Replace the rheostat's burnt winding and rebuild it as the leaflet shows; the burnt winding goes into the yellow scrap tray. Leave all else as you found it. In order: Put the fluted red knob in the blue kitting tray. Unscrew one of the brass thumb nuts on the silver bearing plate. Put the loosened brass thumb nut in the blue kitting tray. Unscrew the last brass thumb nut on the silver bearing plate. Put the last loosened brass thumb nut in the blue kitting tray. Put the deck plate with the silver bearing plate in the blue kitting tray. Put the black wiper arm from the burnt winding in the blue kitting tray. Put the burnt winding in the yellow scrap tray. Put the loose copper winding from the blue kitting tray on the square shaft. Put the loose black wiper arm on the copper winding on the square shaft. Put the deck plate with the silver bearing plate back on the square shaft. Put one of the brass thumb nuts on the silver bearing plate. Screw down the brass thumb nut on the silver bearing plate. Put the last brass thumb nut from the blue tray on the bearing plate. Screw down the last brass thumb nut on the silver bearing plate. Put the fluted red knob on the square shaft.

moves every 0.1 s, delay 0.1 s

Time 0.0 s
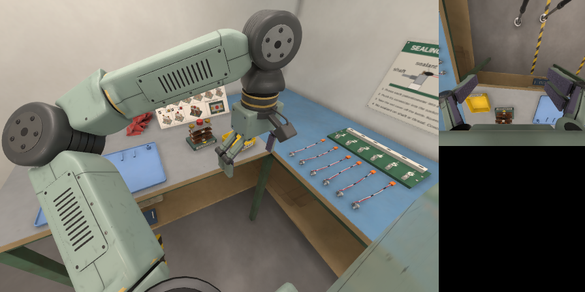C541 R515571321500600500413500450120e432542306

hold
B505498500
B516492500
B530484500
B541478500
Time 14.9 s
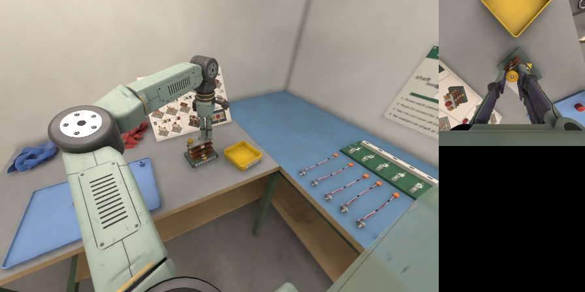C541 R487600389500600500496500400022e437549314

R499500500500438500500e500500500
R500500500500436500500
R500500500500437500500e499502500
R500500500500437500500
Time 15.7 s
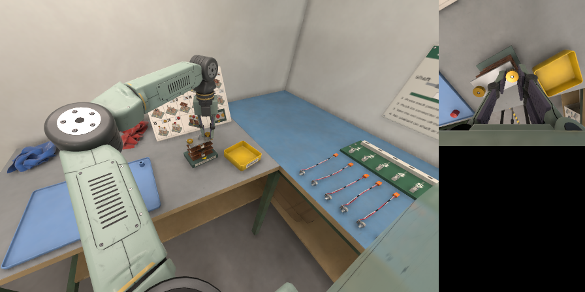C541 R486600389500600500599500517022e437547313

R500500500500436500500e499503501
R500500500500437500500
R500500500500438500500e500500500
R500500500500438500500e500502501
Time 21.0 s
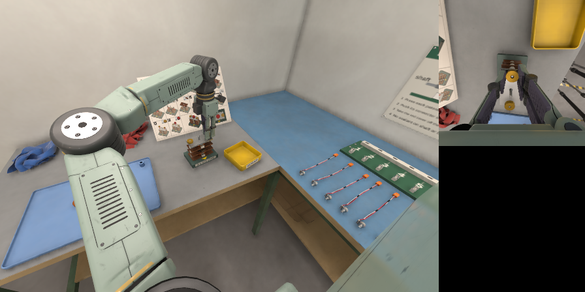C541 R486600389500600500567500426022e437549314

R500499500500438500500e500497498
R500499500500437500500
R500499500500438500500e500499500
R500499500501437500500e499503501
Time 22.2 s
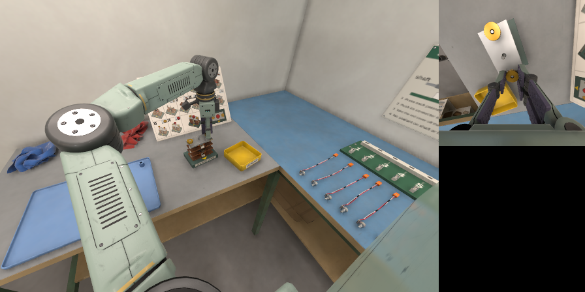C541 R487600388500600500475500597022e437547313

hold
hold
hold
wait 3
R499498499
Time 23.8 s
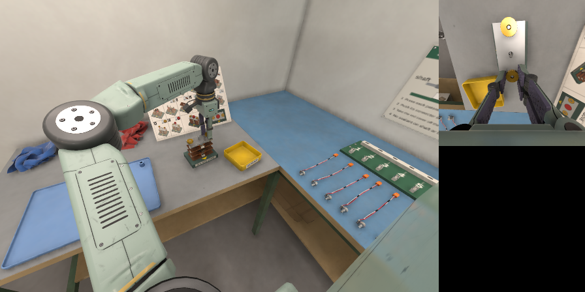C541 R487600388500600500459500591023e437546313

R499500500500558500500
R500501500500561500500
R500500500500563501500
R500500500500563501500
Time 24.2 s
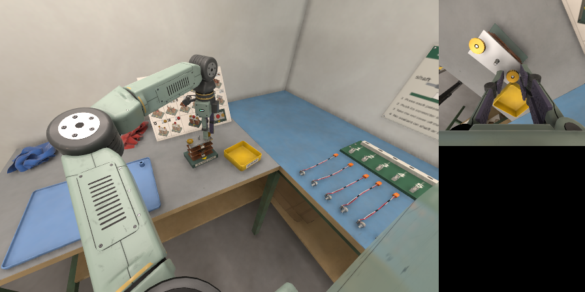C541 R486599388500600500537500593031e436550314

R500500500500562500500
R500500500500563500500
R500500501500563500500
R500500501500562500500
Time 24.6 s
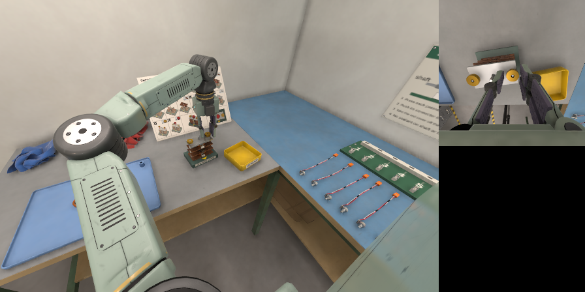C541 R486599388500600500596500529031e436554315

R500501501500562500500
R500500500500564500500
R501500500500563501500
R501500500500563500500e501501501
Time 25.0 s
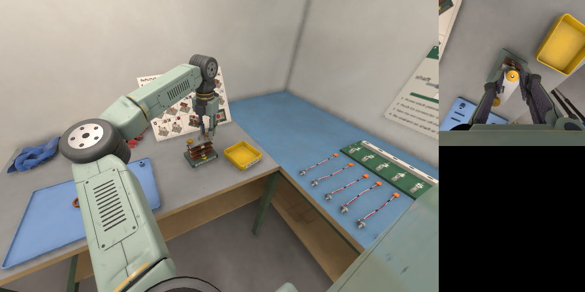C541 R486599389500600500583500444031e436557316

R501500500500562500500
R500500500500562500500e500500500
R501500500500563500500
R501500500500562500500
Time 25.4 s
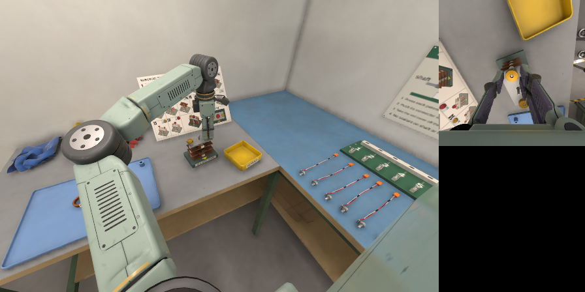C541 R486599389500600500496500400031e436558316

R500500500500563500500e500496499
R500500500500563501500
R500499500500563501500
R501500500500564500500
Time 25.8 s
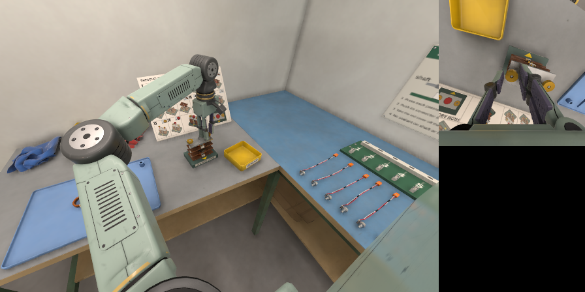C541 R486599389500600500427500432031e436557316

R500501500500561500500
R500500499500555500500
R500500499499543500478
R500500500500510500500
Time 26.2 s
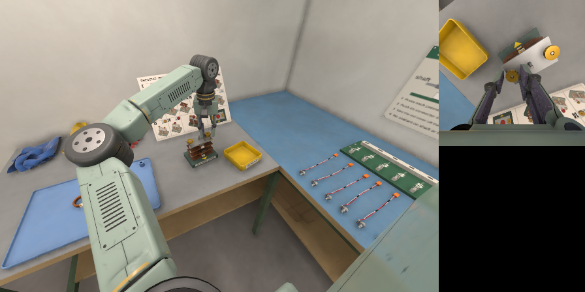C541 R487599388500600500401500512031e435560317

R500500500500475500500
R500500500500451500500
R500500500500441500500
R500500500500438500500
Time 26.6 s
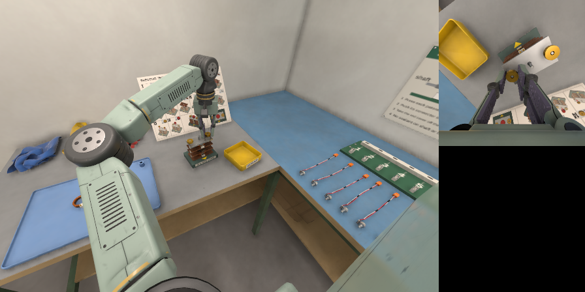C541 R487599389500600500402500482023e436559317

R499500500500437500500
R499500500500438500500
R499499500500437500500
R499500500500438500500
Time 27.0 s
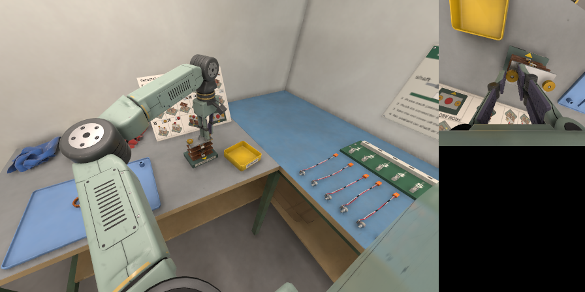C541 R487599389500600500443500418022e436556316

R499500500500438500500
R499500499500437500500
R499500499500436500500
R499500499500436500500
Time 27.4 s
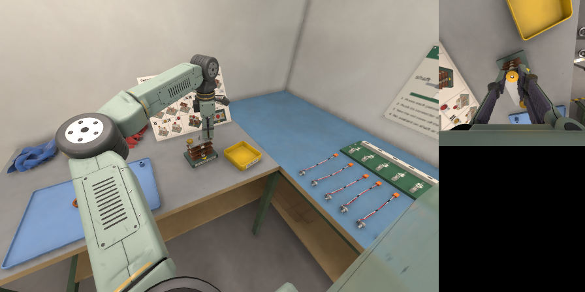C541 R487599389500600500528500404022e436553315

R499500499500437500500
R499500499500439500500
R499500498500437500500
R499500498500437500500e500495498
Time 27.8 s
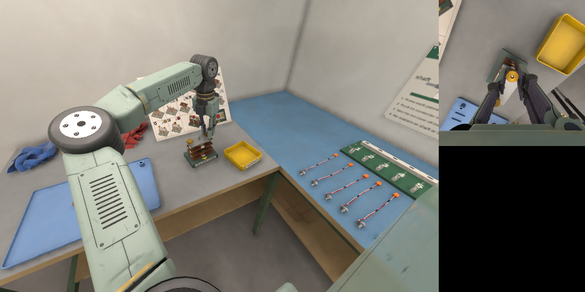C541 R486599389500600500593500463022e437548314

R499500498500438500500e499499499
R500500498500437500500
R500500498500438500500e500501501
R500500498499437500500
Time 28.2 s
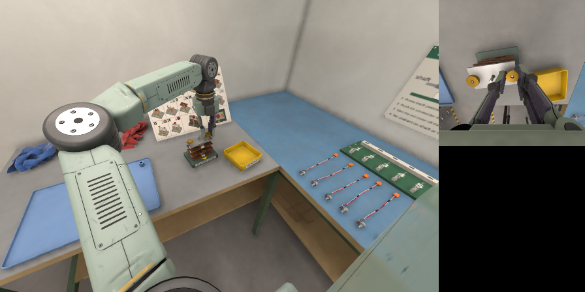C541 R486599389500600500587500549022e437546313

R500500499499436499500e499504501
R500500499500438500500e499503501
R500500499500439500500
R500500499500444500500
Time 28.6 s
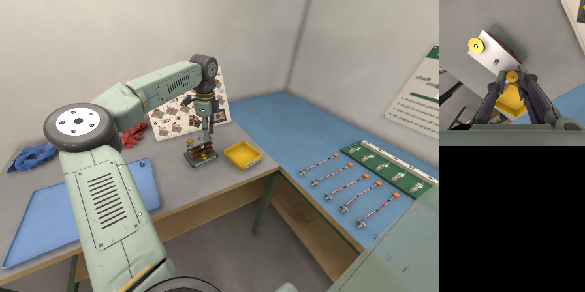C541 R486599388500600500516500599022e437547313

R500500499500453500500
R500500499500471500500
hold
R500500499500498500500
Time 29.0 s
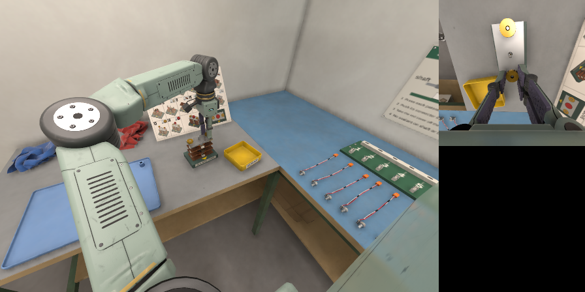C541 R487599388500600500453500588022e438544312

hold
hold
R500500499500519500514
R500500499500538500509
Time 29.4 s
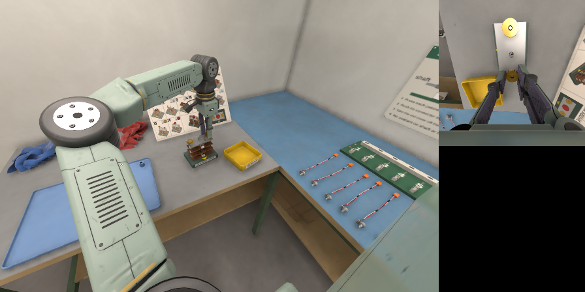C541 R487599388500600500451500587022e438544312

R499500499500552500500
R499500500500560500500
R499500500500561500500
R500500501500563500500
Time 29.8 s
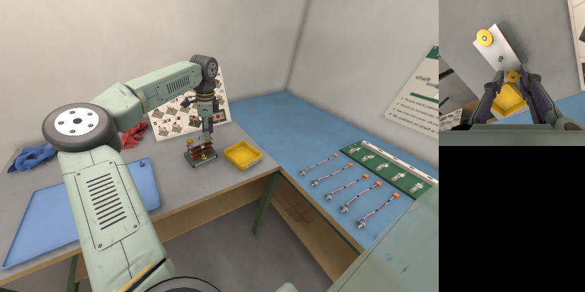C541 R486599388500600500516500599031e437547313

R500500501500562501500
R500500500500562501500
R500500500500562500500
R500500500499563500500
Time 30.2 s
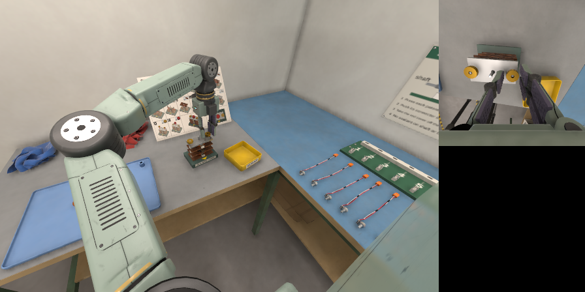C541 R486599388500600500587500549031e436552314

R500500501500562500500e499513504
R500500501500562500500
R500501501500562500500
R501500500500563501500
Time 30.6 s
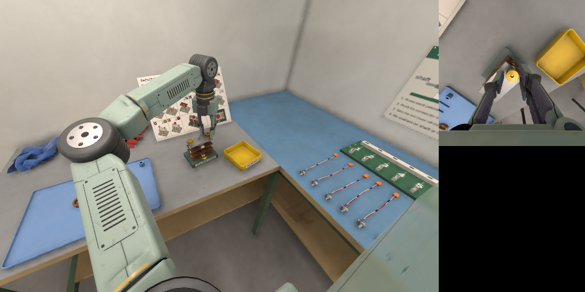C541 R486599389500600500593500463031e436556316

R501500500500563500500
R501500500500562500500e500495498
R500500500500563500500
R500499500500562500500
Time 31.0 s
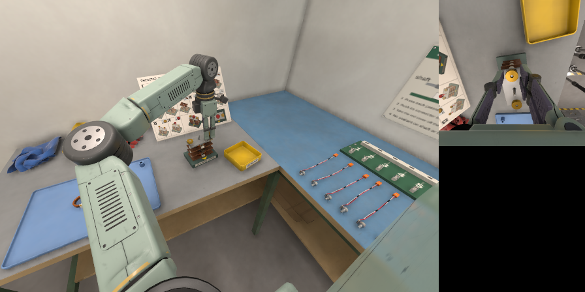C541 R486599389500600500528500404031e436558316

R501500500500562500500
R501501500500562500500e500499500
R500500499500562500500e500494498
R500500500500562500500
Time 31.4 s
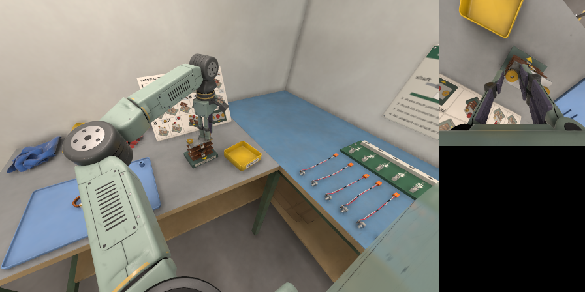C541 R487599388500600500435500424031e436557316

R500500500500563500500
R500500500500562500500
R500500499500557501500
R500500499500543501478
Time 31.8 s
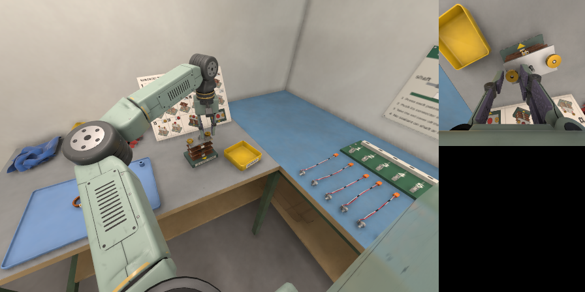C541 R487599388501600500400501493031e436559317

R501500500500510500500
R500500501500475500500
R500500500500451500500
R500500500500441500500
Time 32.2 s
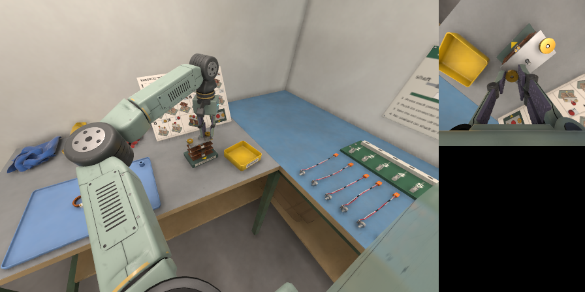C541 R487599388500600500401500513024e436559317

R500500500500437499500
R500500500500437499500
R500500500500437500500
R500500500500437500500
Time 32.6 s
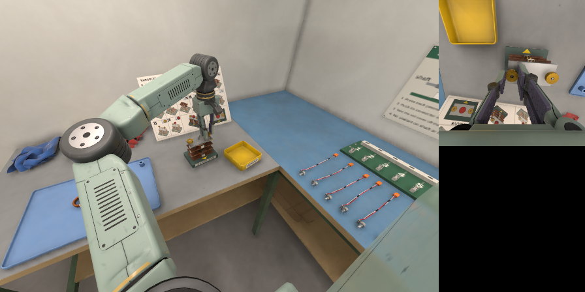C541 R487599389500600500426500433022e436556316

R500500500500438500500
R499500500500438500500
R499500500500437500500
R499500500500438500500
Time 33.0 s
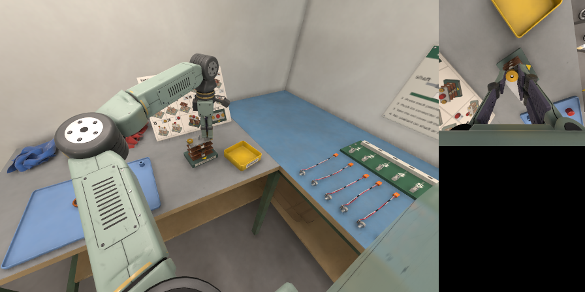C541 R487599389500600500508500400022e437552315

R499500500500438500500
R499500499500437500500
R499500499500438500500
R499500499500438500500e500494498
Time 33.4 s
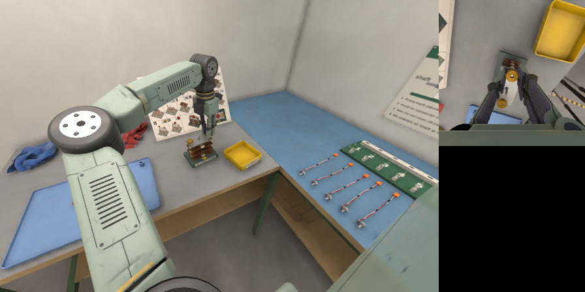C541 R486599389500600500582500443022e437548314

R499500499500437500500e499499500
R499500499500438500500
R499500499500438500500e500500500
R499500499500436500500e499502500
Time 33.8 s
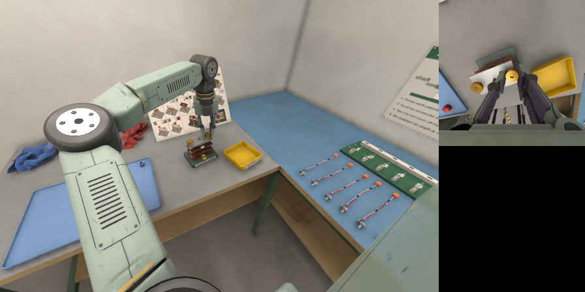C541 R486599388500600500596499528022e437546313

R499500499499436500500
R500500499499438500500e500502501
R500500499500437500500
R500500499500439500500
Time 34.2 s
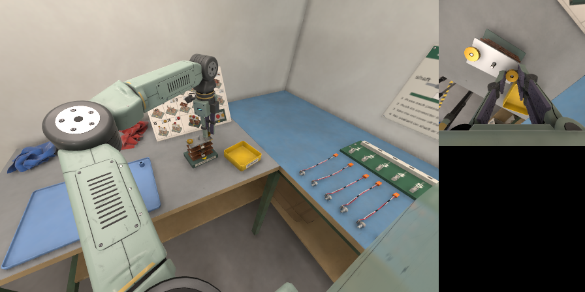C541 R486599389500600500537500593022e437546313

R500500499500444500500
R500500499500454500500
R500500499499472500500
R500500499499489500500
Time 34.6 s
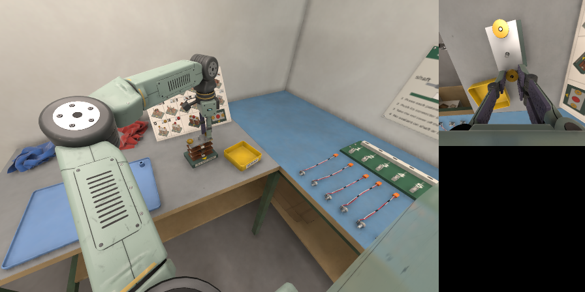C541 R487599389500600500461500592022e438543312

hold
R500500498500500500500
hold
hold
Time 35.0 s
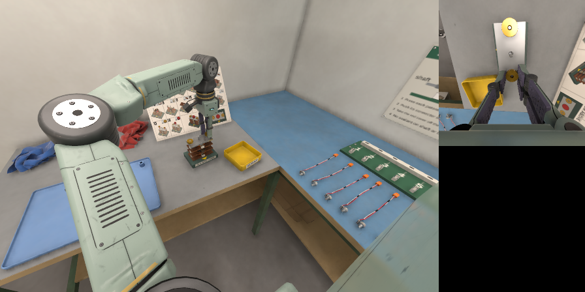C541 R487599388500600501451500587022e439542311

R500500500500500500500
hold
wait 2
R500500499499526500515e494517504
R500500498499550500509
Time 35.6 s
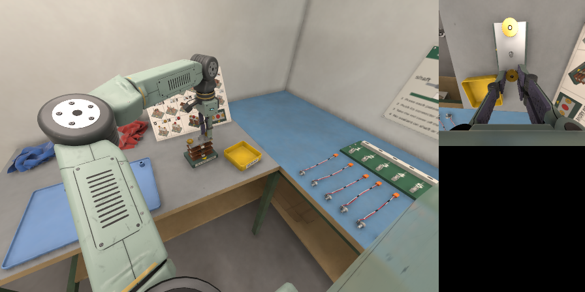C541 R487599389500600500451500587022e439542312

R499500499500561500500
R499500500500563500500
R500500500500563500500
R500500500500563500500
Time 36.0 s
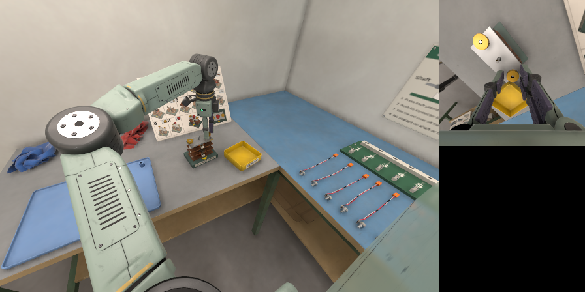C541 R486599388500600500527500596031e436549314

R500500500500563500500
R499500500500563500500
R500501501500563500500
R500500501500563500500
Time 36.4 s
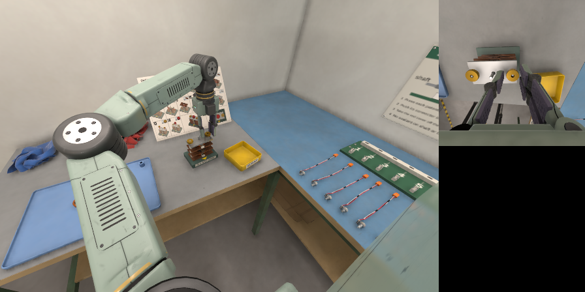C541 R486599388500600500592500540031e436553315

R501500501500563500500
R500500500501562500500
R500500500500563500500
R500500500500562501500
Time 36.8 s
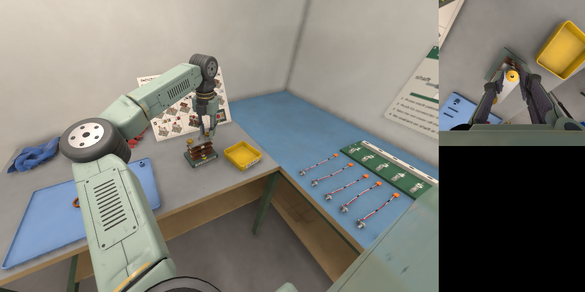C541 R486599388500600500588500452031e436557316

R501500501500563500500
R501500500500562500500e500500500
R500500500500563500500
R500500500500562500500e500494498
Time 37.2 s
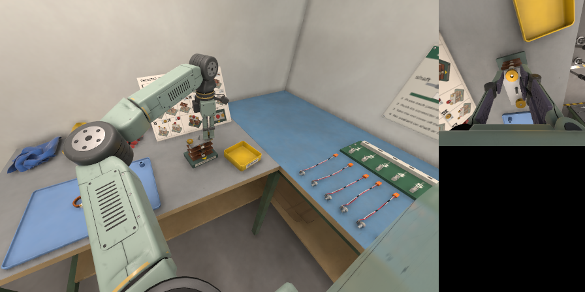C541 R486599389500600500517500401031e436558317

R501501500500562500500
R501500500500563500500
R501500500500563500500
R500500500500553500478
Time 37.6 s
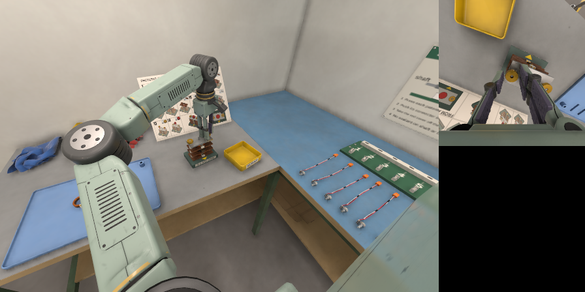C541 R487599389500600500434500425031e436558317

R500500500500513500500
R500500500500468500500
R499500500500443500500
R500500500500438500500
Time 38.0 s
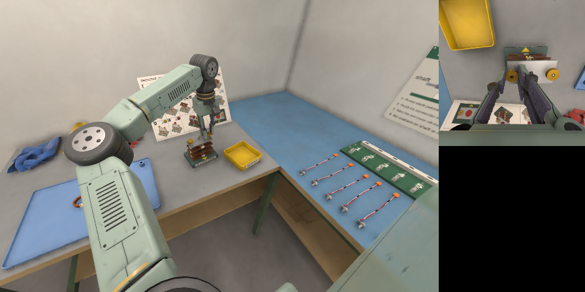C541 R487599389500600500419500441023e436559317

R500500500500437500500
R500500500500438500500
R499500500500438500500
R499500500500438500500
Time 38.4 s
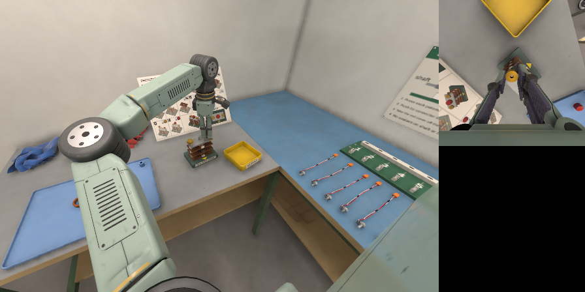C541 R487599389500600500496500400022e436555316

R499500500500438500500
R499500500500437500500e502486496
R499500499500438500500
R499500499500437500500
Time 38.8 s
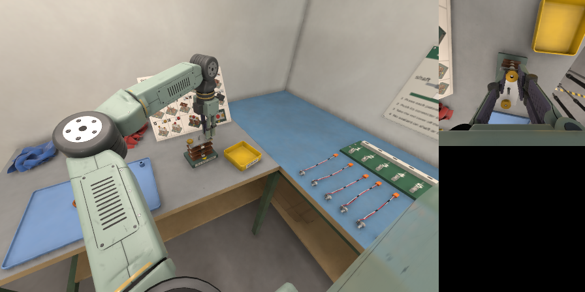C541 R487599389500600500574500433022e437551314

R499500499500437500500
R499500499500436500500e501495498
R499500499500436500500e499500499
R499500498500438500500
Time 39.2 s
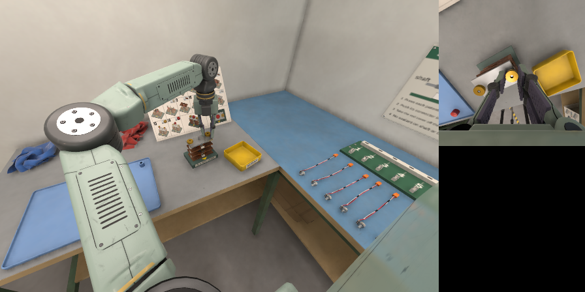C541 R486599389500600500598500518022e437547313

R499500498500437500500e499500499
R499500498500437500500e499502500
R500499498500438500500
R500499498500437500500e499501500
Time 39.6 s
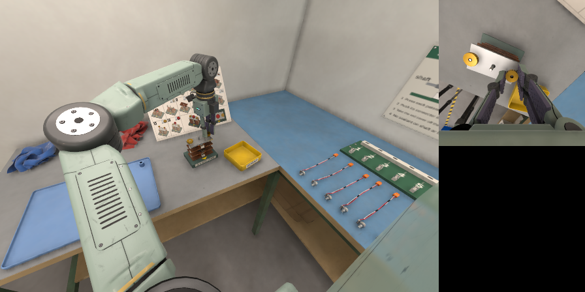C541 R486599388500600500549500587022e437546313

R500498499499438500500
R500499499499441499500
R500498499500463500500
R500499499500485500500
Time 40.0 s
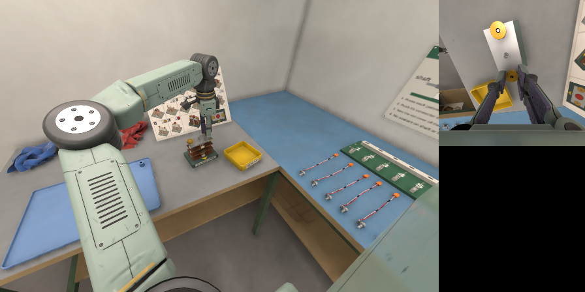C541 R487598388500600500463500593022e438545312

hold
hold
R500494499
R500487498500502500500
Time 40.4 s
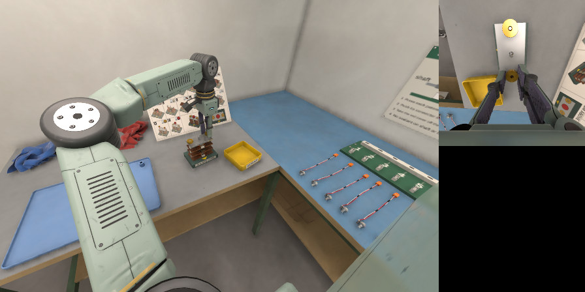C541 R487598388500600500451500587022e438544312

R496481495500509500500
R490480491500518500500
R483488486500531500500e483503488
R478495480500542500500
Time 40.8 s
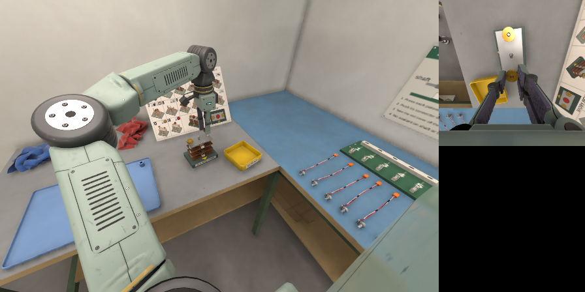C541 R485592387500600500462500593022e437542310

R474499477499548500500
R472499476499551500500
R471501475499553500500
R472502475500552500500
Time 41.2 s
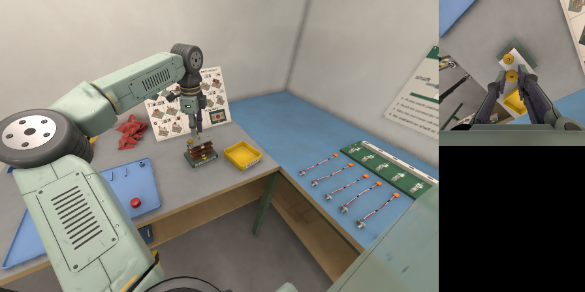C541 R474590378500600500527500596022e426545302

R472503475500553501500
R473505475499553501500e477519478
R472509476499552501500e479514475
R472513475499553500500e480509471
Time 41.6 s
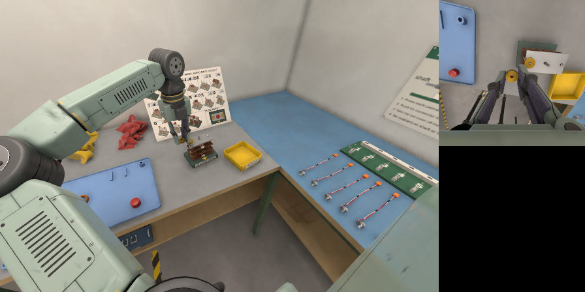C541 R462592367500600501586500552022e416552293

R472515475499553500500e481509469
R472517476499552500500e483507468
R472519476499552500500e484511468
R472519475499553500500e486505465
